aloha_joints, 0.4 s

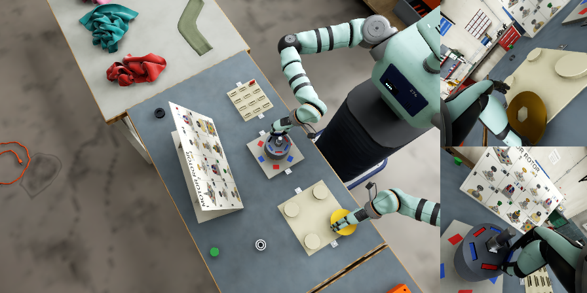R joints 79 46 -63 108 93 -129 148, 533 -127 119, 2 1 -100, 87 -50 1, 14, tips 12 21 104, 12 58 105, 6 38 53. L joints 92 83 -109 125 44 -55 109, 485 280 44, 8 -1 -100, -100 1 -8, 81, tips 13 22 96, 17 -101 97, 3 -102 98. Torso joints 230. Base. Camera 930 186 1279, -14 -31 -94, -86 50 -4
[1.604, 1.451, -1.897, 2.189, 0.770, -0.957, 1.909, 1.00, 0.013, 0.022, 0.096, 0.017, -0.101, 0.097, 0.003, -0.102, 0.098, 1.382, 0.804, -1.105, 1.893, 1.618, -2.254, 2.581, 0.18, 0.012, 0.021, 0.104, 0.012, 0.058, 0.105, 0.006, 0.038, 0.053, 0.230, 0.000, 0.000, 0.000]

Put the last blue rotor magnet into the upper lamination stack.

[1.605, 1.451, -1.896, 2.190, 0.771, -0.958, 1.910, 1.00, 0.013, 0.023, 0.097, 0.017, -0.102, 0.097, 0.003, -0.102, 0.099, 1.374, 0.850, -1.084, 1.930, 1.626, -2.242, 2.546, 0.27, 0.012, 0.016, 0.104, 0.012, 0.063, 0.105, 0.006, 0.037, 0.057, 0.230, 0.000, 0.000, 0.000]
